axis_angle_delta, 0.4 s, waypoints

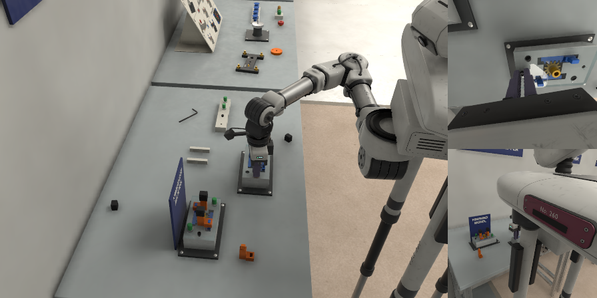R 566 -84 68, -1 -1 -100, 24 -97 0, 8. Base. Camera 474 860 952, 15 -75 -64, -98 -20 0

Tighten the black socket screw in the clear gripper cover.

position: 0.1 0.0 0.0; rotation: 0.00 -0.01 -1.00 50.4; gripper: 0.0
base: 0.0 0.0 0.0
